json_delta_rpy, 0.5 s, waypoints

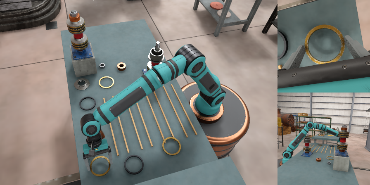R 912 327 41, 0 50 -87, 100 0 0, 99. Camera 890 746 1111, -22 -58 -79, -95 30 4

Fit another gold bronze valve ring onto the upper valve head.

{"arm": {"position": {"x": -83.1, "y": -91.6, "z": 163.6}, "rotation": {"roll": 0.1, "pitch": -0.1, "yaw": 0.0}, "grip": 0.76}}
